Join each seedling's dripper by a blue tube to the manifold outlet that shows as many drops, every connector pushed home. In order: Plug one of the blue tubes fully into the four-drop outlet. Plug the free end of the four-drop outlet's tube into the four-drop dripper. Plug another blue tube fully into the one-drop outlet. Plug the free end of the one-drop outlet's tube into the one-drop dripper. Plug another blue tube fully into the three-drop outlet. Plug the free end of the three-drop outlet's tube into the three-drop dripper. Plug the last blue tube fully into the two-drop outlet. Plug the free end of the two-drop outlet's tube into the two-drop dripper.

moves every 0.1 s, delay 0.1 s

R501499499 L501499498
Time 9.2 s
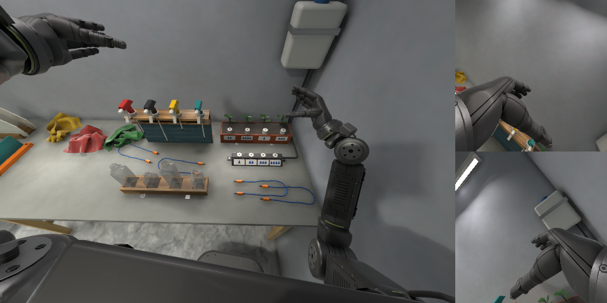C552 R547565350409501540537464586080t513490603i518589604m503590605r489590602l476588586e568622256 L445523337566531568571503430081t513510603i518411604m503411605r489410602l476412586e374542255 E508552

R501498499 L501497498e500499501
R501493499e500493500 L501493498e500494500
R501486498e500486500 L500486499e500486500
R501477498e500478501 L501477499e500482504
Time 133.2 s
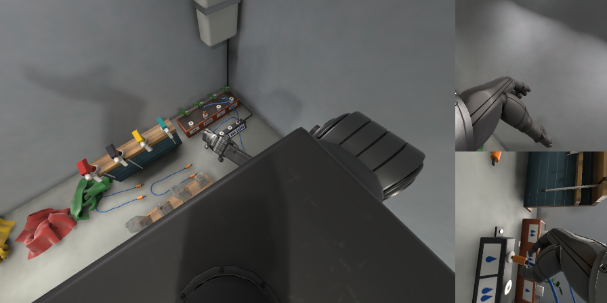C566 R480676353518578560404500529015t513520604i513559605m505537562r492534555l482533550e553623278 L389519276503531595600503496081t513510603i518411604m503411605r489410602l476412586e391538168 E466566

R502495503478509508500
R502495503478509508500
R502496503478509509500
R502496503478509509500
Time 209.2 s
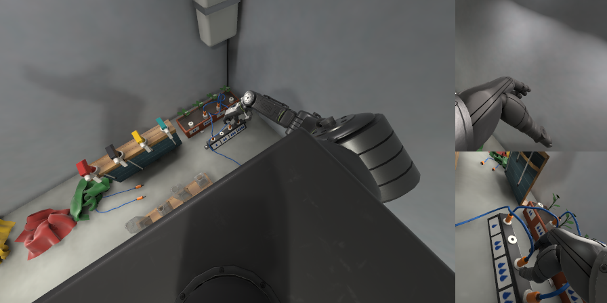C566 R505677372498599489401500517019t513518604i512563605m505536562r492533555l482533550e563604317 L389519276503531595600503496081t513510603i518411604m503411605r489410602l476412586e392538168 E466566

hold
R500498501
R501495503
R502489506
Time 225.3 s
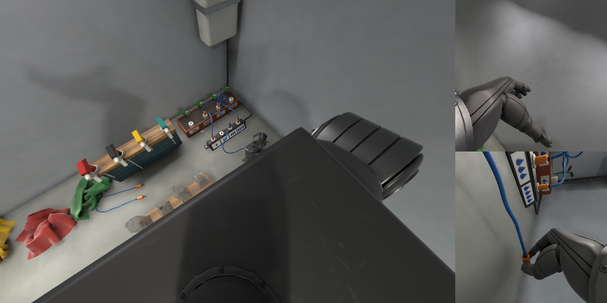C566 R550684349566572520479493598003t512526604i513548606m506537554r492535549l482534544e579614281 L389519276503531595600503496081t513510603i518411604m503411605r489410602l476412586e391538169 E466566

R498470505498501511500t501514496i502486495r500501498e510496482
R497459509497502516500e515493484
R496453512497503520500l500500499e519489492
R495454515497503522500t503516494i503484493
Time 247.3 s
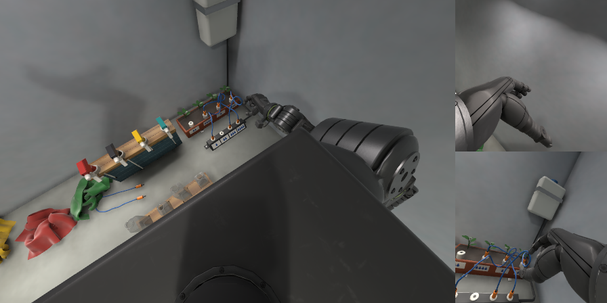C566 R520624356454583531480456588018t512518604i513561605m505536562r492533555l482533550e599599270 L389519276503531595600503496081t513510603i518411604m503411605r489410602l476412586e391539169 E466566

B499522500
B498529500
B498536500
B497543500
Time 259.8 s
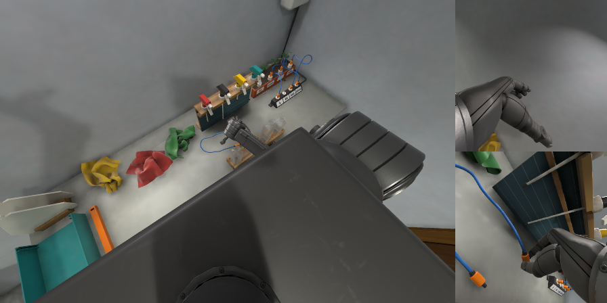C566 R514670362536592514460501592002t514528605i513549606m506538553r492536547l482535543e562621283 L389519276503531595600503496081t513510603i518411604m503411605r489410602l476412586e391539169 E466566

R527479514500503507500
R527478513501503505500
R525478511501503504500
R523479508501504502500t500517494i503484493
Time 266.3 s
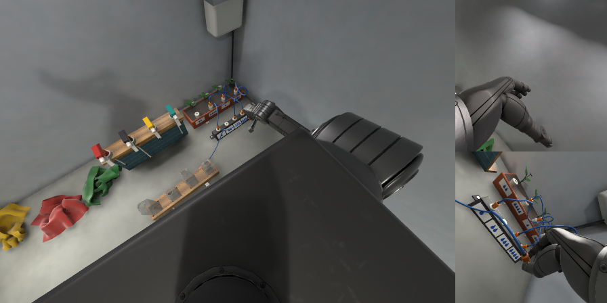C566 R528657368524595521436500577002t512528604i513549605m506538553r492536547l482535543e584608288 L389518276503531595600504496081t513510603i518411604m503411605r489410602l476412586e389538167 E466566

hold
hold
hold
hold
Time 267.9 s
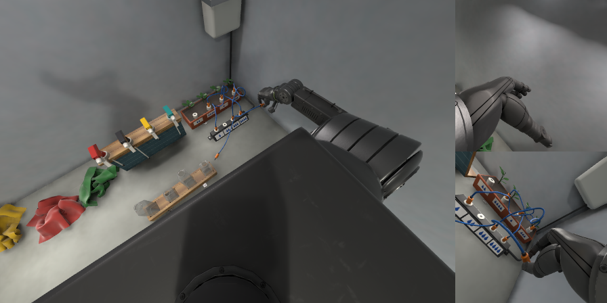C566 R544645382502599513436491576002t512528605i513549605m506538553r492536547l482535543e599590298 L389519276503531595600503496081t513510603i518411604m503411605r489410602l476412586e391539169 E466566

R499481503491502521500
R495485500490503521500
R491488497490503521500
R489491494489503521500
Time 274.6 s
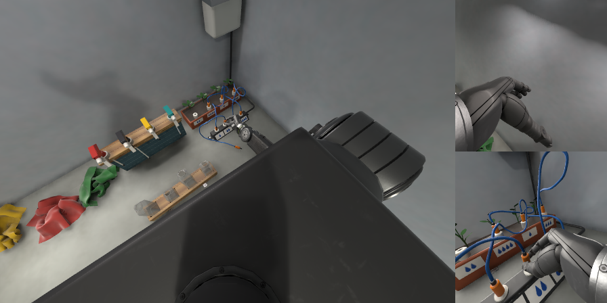C566 R499679377422557527529495596002t512529604i513550606m506538553r492536547l482535543e556622285 L389519276503531595600503496081t513510603i518411604m503411605r489410602l476412586e391538169 E466566

R501502500
R500502500
hold
R501501499
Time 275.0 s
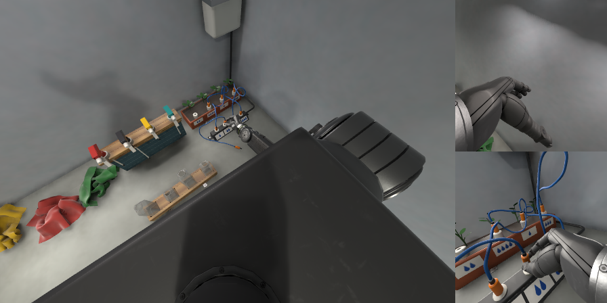C566 R499680378422557527529494596002t512528605i514549606m506538553r492536547l482535543e557621286 L389519276503531595600503496081t513510603i518411604m503411605r489410602l476412586e391539169 E466566

hold
hold
hold
hold
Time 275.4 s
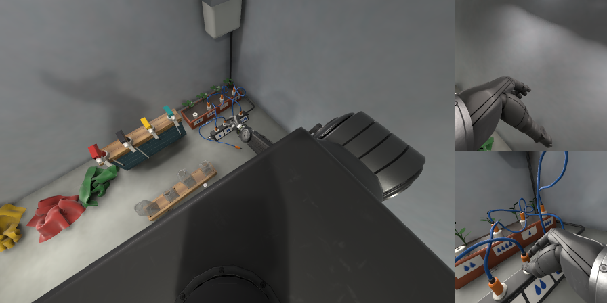C566 R499680378422557527529495596002t512528605i514549606m506538553r492536547l482535543e557621286 L389519276503531595600503496081t513510603i518411604m503411605r489410602l476412586e391539169 E466566

hold
hold
R501501500t503523490i503479489
R501502500t504529486i505473485
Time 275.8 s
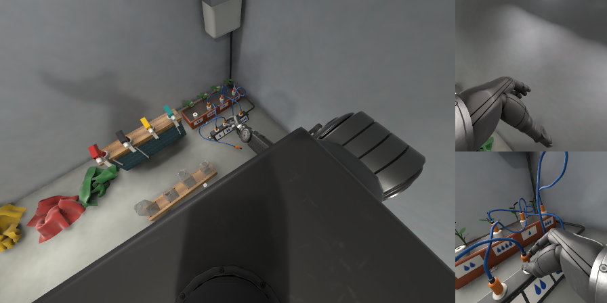C566 R499680377422557527529495596002t512528605i514549606m506538553r492536547l482535543e557621287 L389519276503531595600503496081t513510603i518411604m503411605r489410602l476412586e391539169 E466566

R501504500
R500505500t504530486
R500506500
R500507500
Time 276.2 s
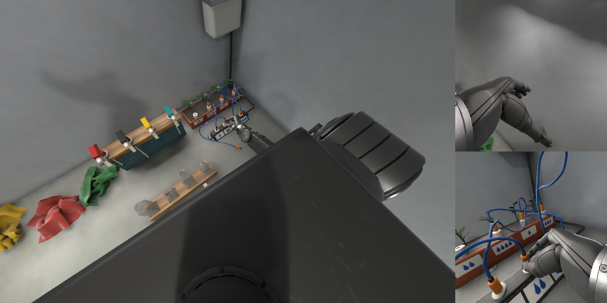C566 R499681378422557527529494596001t513529605i514548605m506538553r492536547l482535543e558621289 L389519276503531595600503496081t513510603i518411604m503411605r489410602l476412586e391539169 E466566

hold
hold
hold
hold
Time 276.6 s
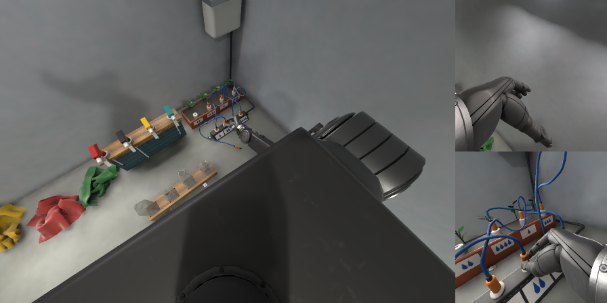C566 R499682378422557527529494596001t515529605i514548605m506538553r492536547l482535543e558620290 L389519276503531595600503496081t513510603i518411604m503411605r489410602l476412586e391539169 E466566

hold
R499501500
R499499500t501523490i504479490
Rt500508498i501493498
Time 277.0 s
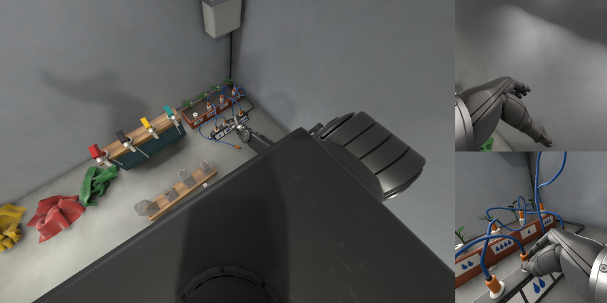C566 R499681378422557527529494596001t514529605i514548605m506538553r492536547l482535543e558620289 L389519276503531595600503496081t513510603i518411604m503411605r489410602l476412586e391539169 E466566

R500499500t500499500i500501500
Ri500501500
Rt500499500i500501500
Rt500498500i500502500
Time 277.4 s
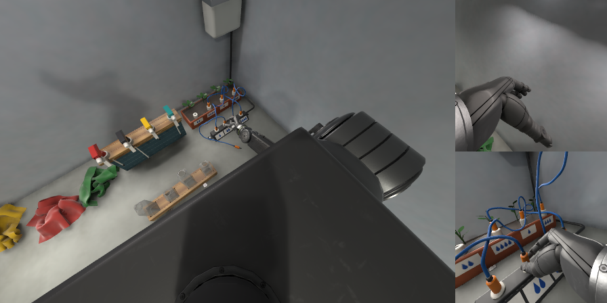C566 R499681378422557527529495596004t514527605i513550605m506538553r492536547l482535543e558621288 L389519276503531595600503496081t513510603i518411604m503411605r489410602l476412586e391539169 E466566

Rt500494500i500505500m500500501r500499501l500499501
Rt499492499i499508500m500500502r500498503
Rt499495500i499506500m500499506r500499505l500498504
Rt499499500m500500505r500499504
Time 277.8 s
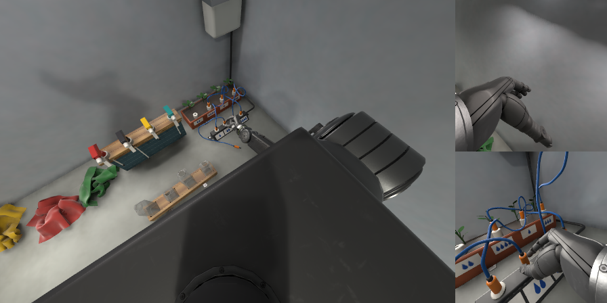C566 R499681378422557527529495596014t514520605i513556605m506538554r492534549l482534544e558621288 L389519276503531595600503496081t513510603i518411604m503410605r489410602l476412586e391539169 E466566

R500499499m500499504
R500497499m500500502r500500502l501499502
R499494499m500500502r500500502l501499502
R498489500499499498500
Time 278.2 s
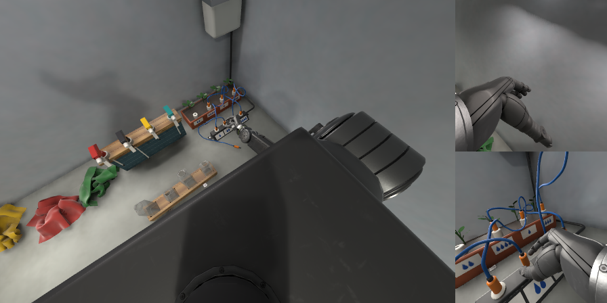C566 R499681378422557527529495596014t513520605i513558605m506537559r492534553l482532547e557621287 L389519276503531595600503496081t513510603i518411604m503411605r489410602l476412586e391538169 E466566

R498486500499497496500m500500502r500500502l500500501
R500488501497493490500
R501491501496490485500l500500501
R502494502495488481500m499500501r500500501
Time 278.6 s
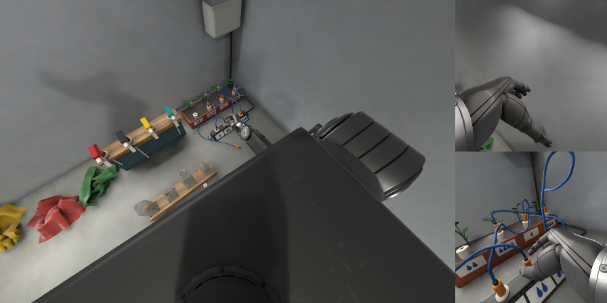C566 R498677378424561523526495597014t513520605i513558605m506537561r492534555l482532549e553623283 L389519276503531595600503496081t513510603i518411604m503411605r489410602l476412586e391539169 E466566

R502495502495488479500l500501501e492500505
R502495502496488479500m500500501e503497512
R501495502497488478500e508496516
R501495501497487478500e506496516
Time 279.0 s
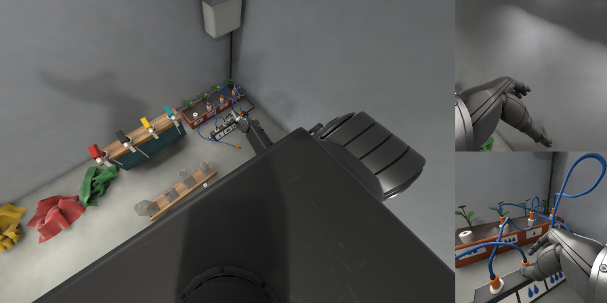C566 R499676378438578510511496599014t513521605i513558605m505537562r492534556l482533550e549623283 L389519276503531595600503496081t513510603i518411604m503411605r489410602l476412586e391538169 E466566

R500495501498487478500e502496516
R500495501498488480500e500496515
R500496501499490481500
R500497500499492485500
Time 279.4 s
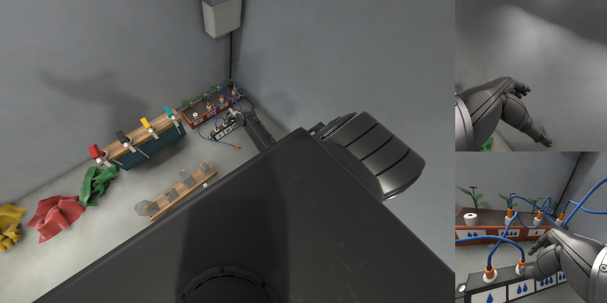C566 R499675378461592499494498600014t513521605i513558605m506537562r492534556l482533550e551621290 L389519276503531595600503496081t513510603i518411604m503411605r489410602l476412586e391538168 E466566

R500497501500494489500
hold
hold
hold
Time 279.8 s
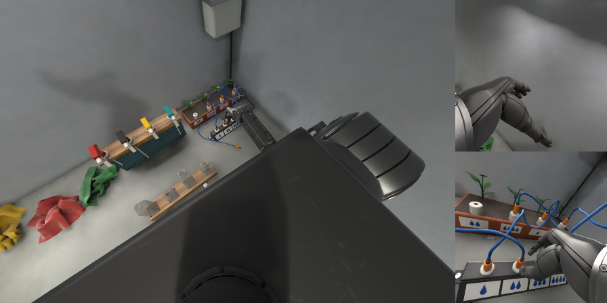C566 R499675378473596497487500599014t513521605i513558605m506537562r492534556l482533550e550621291 L389519276503531595600503496081t513510603i518411604m503411605r489410602l476412586e391538168 E466566

R501499499
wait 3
R498500499t499502500i500498500
R496500498t500507499i501494499m500500499r500500499l501500499
R494500498t500503500i500498500m499500500r499500500l501500500
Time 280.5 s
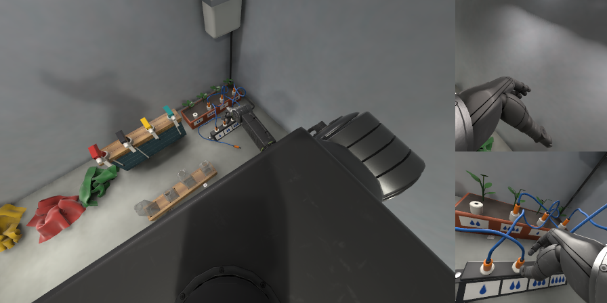C566 R499675378473596497487500599011t513523605i513556605m506537562r492534555l482533550e550621291 L389519276503531595600503496081t513510603i518411604m503411605r489410602l476412586e391538168 E466566

R494500498t500503499i500497499r500500499
Rt500505499i500495499m500500498r500500498l500500499
Rt500499500i499500500m500500501r501500500l500500501
Ri500501501r500500501l500500501
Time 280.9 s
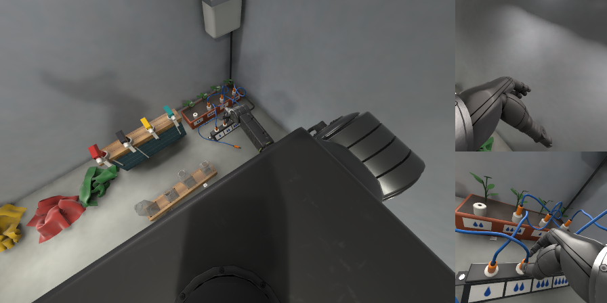C566 R497675378473596497487500599006t513526604i513553605m505536562r492534555l482533550e549621291 L389519276503531595600503496081t513510603i518411604m503411605r489410602l476412586e391538168 E466566

Rt500500501i500501501l500500501
Rt500504500i501496500
Rt500505500i500495500
Rt500505500i500495500
Rt500504500i500495500
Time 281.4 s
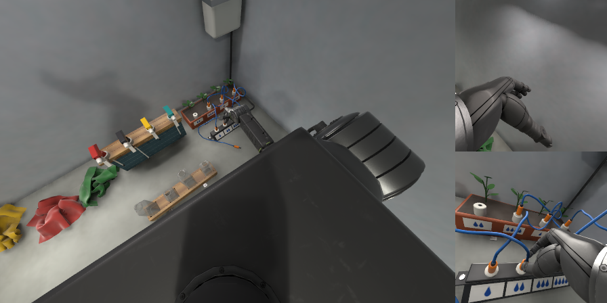C566 R497675378473596497487500599003t513528604i513551605m505536563r492534556l482533550e549621291 L389519276503531595600503496081t513510603i518411604m503411605r489410602l476412586e391538168 E466566

Rt500504500i501495500
Rt499500500i501494500
Rt500505498i501494498m500500499r500500499l500500499
Rt500509498i501492497m500500497r500500498l500500498
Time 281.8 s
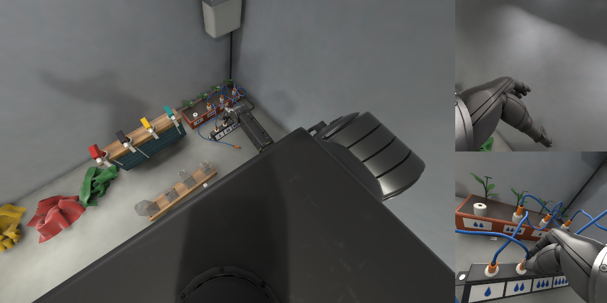C566 R497675378473596497487500599000t513531605i514547606m505536563r492534556l482533550e549621291 L389519276503531595600503496081t513510603i518411604m503411605r489410602l476412586e391538168 E466566

Ri501492497r500500497
Rt500509498m500500497l501500498
Rm500500497r500500498l501500498
Rr500500498
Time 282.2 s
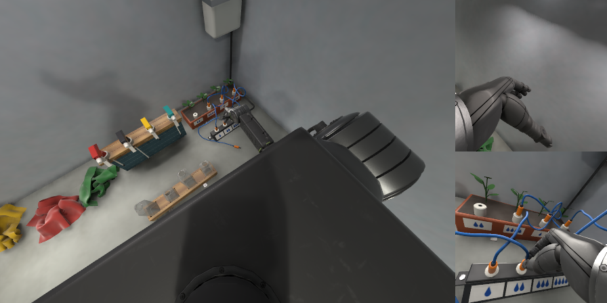C566 R497675378473596497487500599000t513532605i513547606m505537560r492534553l482533548e549621291 L389519276503531595600503496081t513510603i518411604m503411605r489410602l476412586e391538169 E466566

hold
Rm500500498r500501498l500501498
hold
hold
R503502500
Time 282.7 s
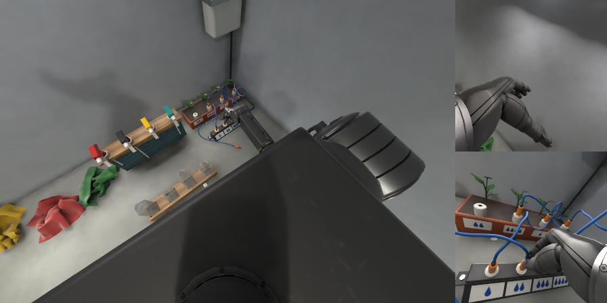C566 R497675378473596497487500599000t513532605i513547606m505537556r492534550l482534545e549621291 L389519276503531595600503496081t513510603i518411604m503411605r489410602l476412586e391538169 E466566

R503503500
R503505500
R503506500
R502507500
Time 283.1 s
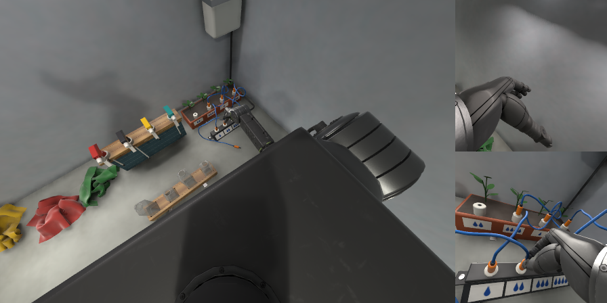C566 R497675378472596497487499599000t513532605i513547606m505537556r492534550l482534545e549621292 L389519276503531595600503496081t513510603i518411604m503411605r489410602l476412586e391538169 E466566

R502507500
hold
hold
hold
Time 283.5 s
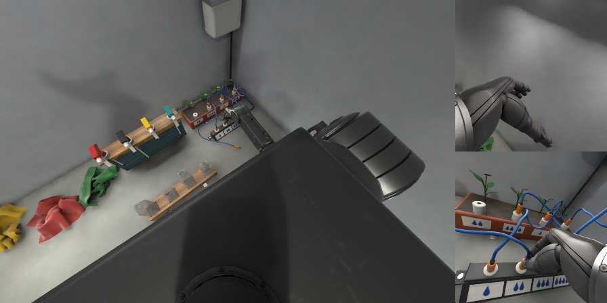C566 R497676378472596497487499599000t513531605i513547606m505537556r492534550l482534545e549621292 L389519276503531595600503496081t513510603i518411604m503411605r489410602l476412586e391538169 E466566

hold
hold
R501503499499500500500
hold
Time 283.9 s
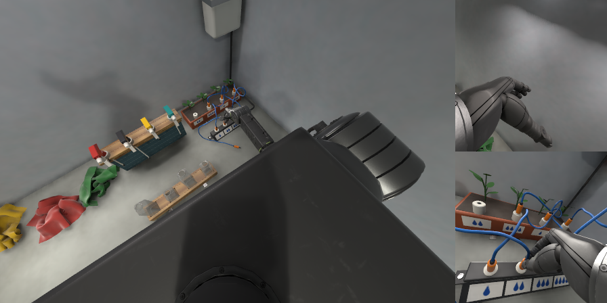C566 R497676378472596497487499599000t513531605i513547606m505537556r492534550l482534545e549621292 L389519276503531595600503496081t513510603i518411604m503411605r489410602l476412586e391538169 E466566

R502504499t500511496i502490496
Rt501516494i503485494m500501499r500501499l500500499
R503506499i503485494m500501498r500501498
R503508499l500501498
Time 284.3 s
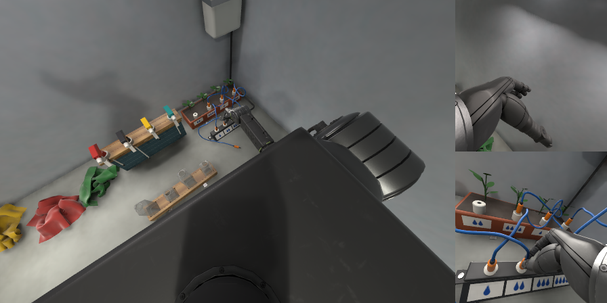C566 R498676378472596497487500599000t513532605i517546606m505538555r492535549l482534544e549621292 L389519276503531595600503496081t513510603i518411604m503411605r489410602l476412586e391538169 E466566

R502510500t501516494m500500498
R502511500r499501499
R501513500t502513496i497488495
R502515500t501509498i496491497m500500501l500500501
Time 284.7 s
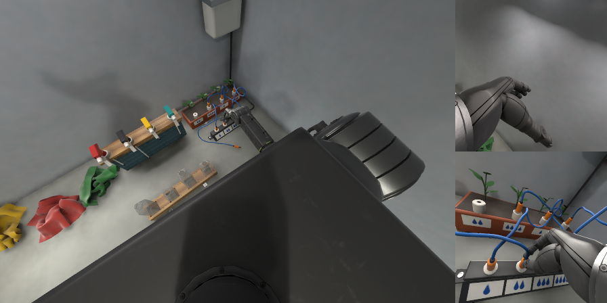C565 R498677379472596497487499599000t512533604i518546606m505538553r491536548l482535543e548621293 L389519276503530595600503496081t513510603i518411604m503411605r489410602l476412586e391538170 E466566

R502516500t501509497m500500502r500499501
R502513499
Rm500499502r500499502l501499502
hold
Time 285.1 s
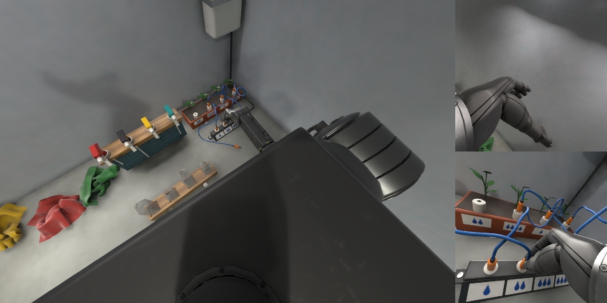C565 R498678379472596497487499599000t511532604i515547606m505537555r491535549l482535544e549621294 L389519276503530595600503496081t513510603i518411604m503411605r489410602l476412586e391539170 E466566

hold
hold
R502509499
R502504499
R502500499
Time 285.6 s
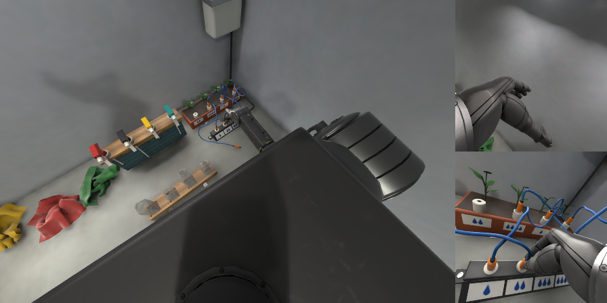C565 R498677379472596497487499599000t511532604i515547606m505537556r491535550l482534545e549621293 L389519276503531595600503496081t513510603i518411604m503411605r489410602l476412586e391539170 E466566

R502498499m500500501r500500501
R502497499t503504499i500496498m500500502r500500502l500500501
Rt503495500i499505499m500500504r500499504l500499503
Rt502488500i498512499m500500505r500499504l500499503
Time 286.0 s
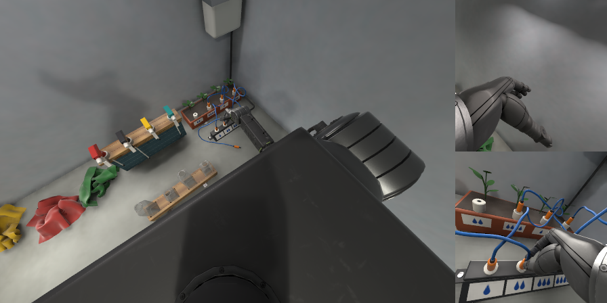C566 R498677377473596496487500599000t511531605i514548606m505536558r491534552l482534547e549621291 L389519276503531595600503496081t513510603i518411604m503411605r489410602l476412586e392538168 E466566

Rt502487500i499512499m500500504l500499503
Rt500491500i499509500r500500502
R501500500
Rt500499500
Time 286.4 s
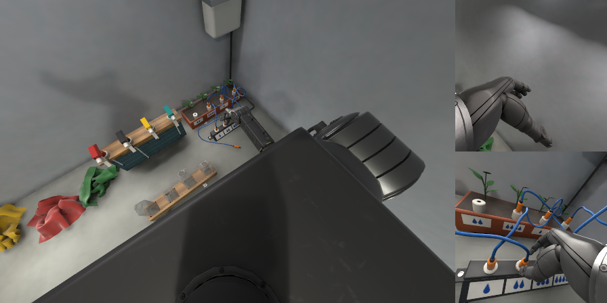C566 R498677378473596496487500599016t513519605i513560605m505536562r491534555l482533550e549621292 L389519276503531595600503496081t513510603i518411604m503411605r489410602l476412586e391538168 E466566

hold
hold
R502499499
R505497498
R508495498t500501500
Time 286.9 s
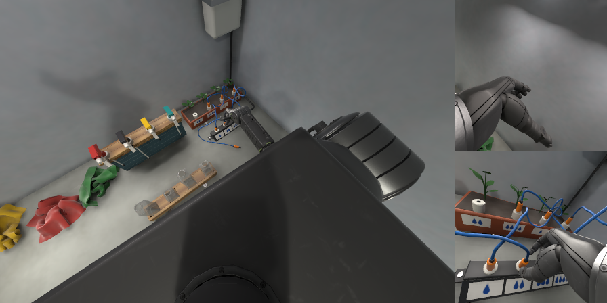C566 R498677378473596496487500599017t513518605i513560605m505536562r491534555l482533550e549621291 L389519276503531595600503496081t513510603i518411604m503411605r489410602l476412586e391538168 E466566

R514492496501500499500t500506499i500495499r500500499
R517489493503501498500t500501500i500499500r501500500
R515492487507503494500r500500501
R509495482512506490500r500500501e500507469
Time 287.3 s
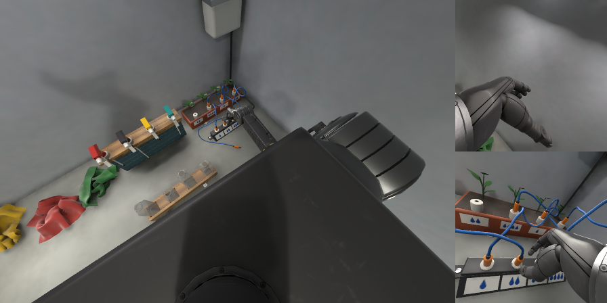C566 R502674376474596497487499599012t513522604i513558605m505536562r492534555l482533550e552621289 L389519276503531595600503496081t513510603i518411604m503411605r489410602l476412586e391538168 E466566

R504499478515507487500e495507466
R501499477516507485500e494506467
R501500477514506484500e492504470
R501501476512506483500e492503474
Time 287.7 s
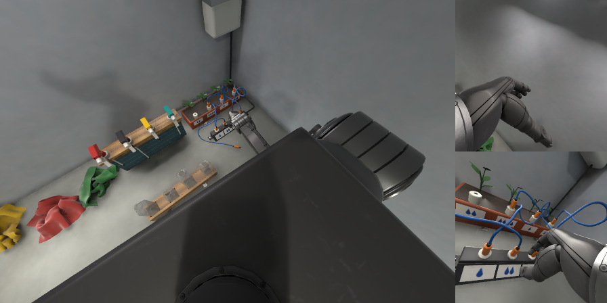C566 R504673371487598513493486599015t513520605i513559605m505536562r492534556l482533550e552623279 L389519276503531595600503496081t513510603i518411604m503410605r489410602l476412586e391538169 E466566

R502502475509506481500e493502480
R502503475506506480500e494501488
R503503476501506479500e495501497
R503504477496507480500e494500504
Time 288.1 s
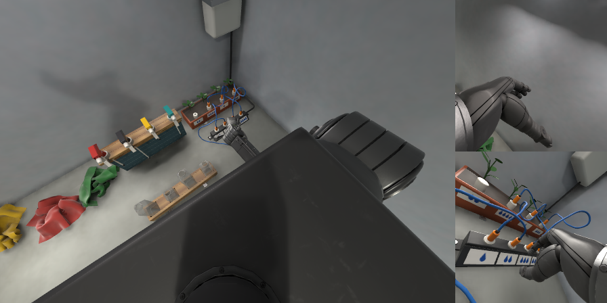C566 R505674362512596525496475597015t513520605i513559605m505536562r492534556l482533550e549624271 L389519276503531595600503496081t513510603i518411604m503411605r489410602l476412586e391539169 E466566

R504505478492508481500e488501506
R504507479489509482500
R504509481487509484500
R505510482485510485500
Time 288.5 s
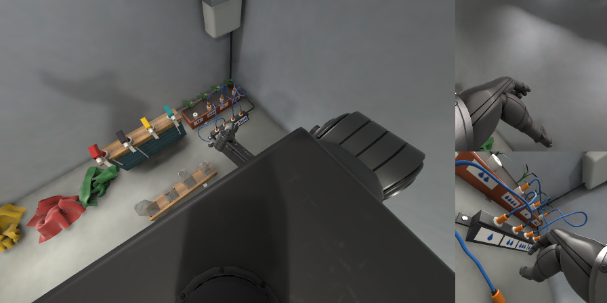C566 R507676355534593515501484599015t513520605i513559605m505536562r492534556l482533550e544624273 L389519276503531595600503496081t513510603i518411604m503411605r489410602l476412586e391539169 E466566

R505511483486509487500
R506512484488508490500e478499501
R506512487492505494500e485499498
R506510490496503497500
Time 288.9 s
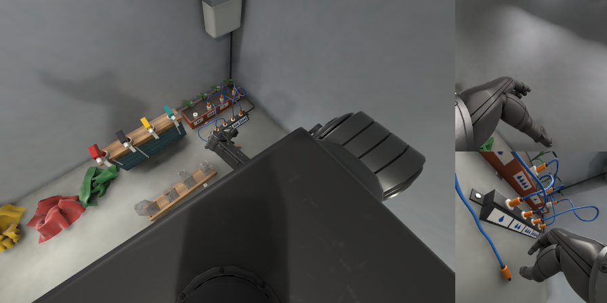C566 R509679349547588499508497600015t513520605i513559605m505536562r492534556l482533550e539624274 L389519276503531595600503496081t513510603i518411604m503411605r489410602l476412586e391539169 E466566

R504506494
hold
hold
hold
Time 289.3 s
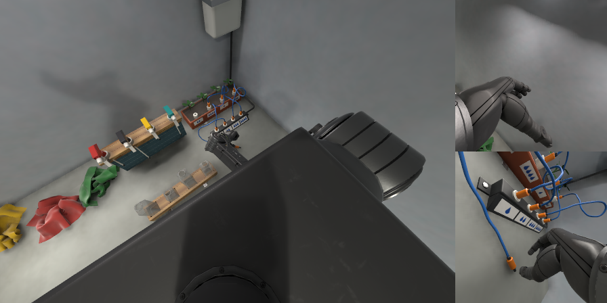C566 R510682346549587494511500599015t513520605i513559605m505536562r492534556l482533550e537624272 L389519276503531595600503496081t513510603i518411604m503411605r489410602l476412586e391538169 E466566

R501500500
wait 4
R502500501
hold
hold
hold
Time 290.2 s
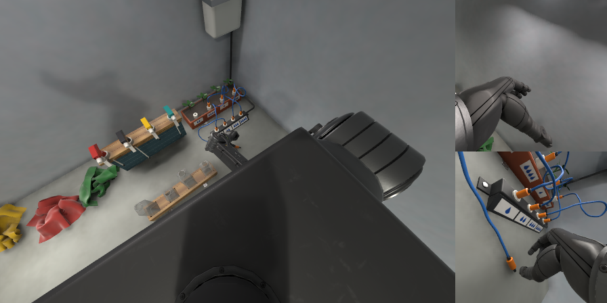C566 R510682347549587494511500599015t513520605i513559605m505536562r492534556l482533550e537624273 L389519276503531595600503496081t513510603i518411604m503411605r489410602l476412586e391538169 E466566

R502503499501501499500
R503507499502501499500
R505514498504502498500
R507518498505503498500
R507520498505503498500
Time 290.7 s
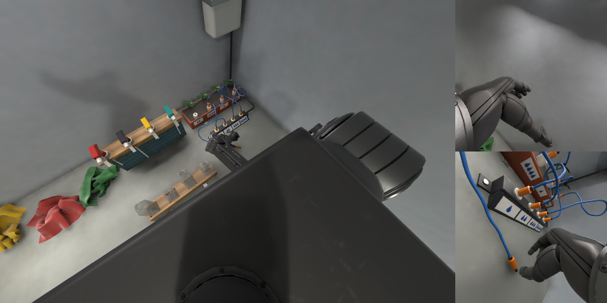C566 R511684347550586495512498599015t513520605i513559605m505536562r492534556l482533550e537624273 L389519276503531595600503496081t513510603i518411604m503411605r489410602l476412586e391538169 E466566

R507519499504503499500
R505516499
R505513499
R504509499
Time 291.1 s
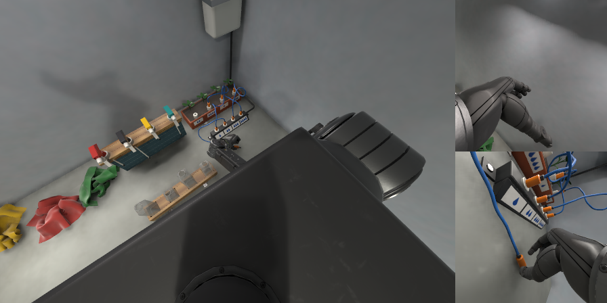C566 R513691346552585498515493599015t513520605i513559605m505536562r492534556l482533550e535624274 L389519276503531595600503496081t513510603i518411604m503411605r489410602l476412586e391538169 E466566

R503506499
hold
hold
hold
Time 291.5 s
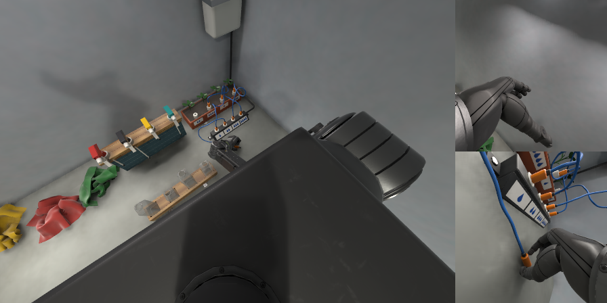C566 R513693346552585498516493599015t512520605i513559605m505536562r492534556l482533550e535624275 L389519276503531595600503496081t513510603i518411604m503411605r489410602l476412586e391538169 E466566

R501501500t500506500i500495500
hold
Ri500495500
Rt501505500i500495500
Rt501505500i500495500
